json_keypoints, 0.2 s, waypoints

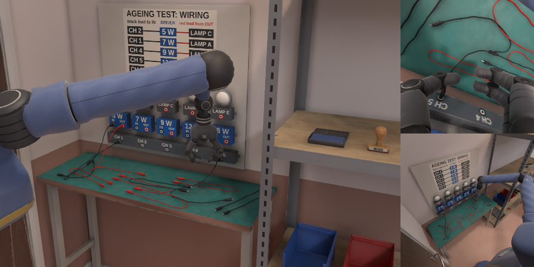R 809 -463 132, 9 3 -100, -40 92 -1, 24, tips 0 -24 159, 15 23 160, -15 22 160. Base. Camera -708 -1166 817, 86 41 -32, 43 -90 0
{"arm": {"points": [798.1, -466.3, 251.3, 818.0, -483.2, 132.1, 800.4, -442.4, 131.7], "thumb": [0.0, -24.3, 158.6], "index": [15.2, 22.9, 160.4], "middle": [-15.2, 22.4, 160.1]}, "base": [0.0, 0.0, 0.000]}

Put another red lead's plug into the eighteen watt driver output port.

{"arm": {"points": [799.0, -425.2, 236.5, 822.2, -435.4, 117.1, 790.5, -403.6, 116.6], "thumb": [0.0, -24.7, 158.9], "index": [15.2, 23.1, 160.5], "middle": [-15.2, 22.6, 160.0]}, "base": [-0.1, 0.0, -0.001]}
